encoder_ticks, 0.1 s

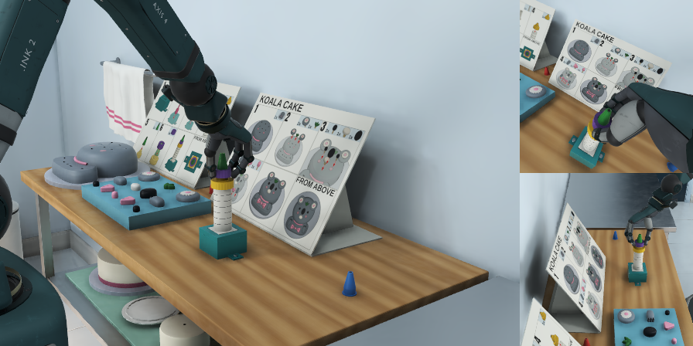R joints -20 23 110 5 32, 609 230 968, 4 36 -93, 100 -10 1, 28, tips 15 24 124, 22 67 126, 4 67 125. Torso joints 587. Base. Camera -116 -687 1285, 64 72 -27, 75 -66 1
1823,2308,3296,2109,2417,28,15,24,124,22,67,126,4,67,125,587,0,0,2048

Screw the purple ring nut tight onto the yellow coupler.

1828,2298,3367,1980,2582,14,18,35,122,20,61,124,4,65,124,587,0,0,2048
